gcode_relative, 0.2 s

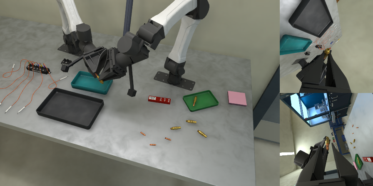R 345 48 186, 54 84 -3, -9 2 -100, 27. L 362 94 187, 26 -82 -52, 55 -32 77, 11. Camera 861 480 763, -62 -29 -73, -42 91 0

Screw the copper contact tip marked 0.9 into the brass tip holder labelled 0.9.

T1 G91 G1 X-1.2 Y0.6 Z-1.2 A-11.6 B-16.3 C2.3 S26.8
T2 G91 G1 X0.0 Y0.0 Z0.0 A0.0 B0.0 C0.0 S6.0
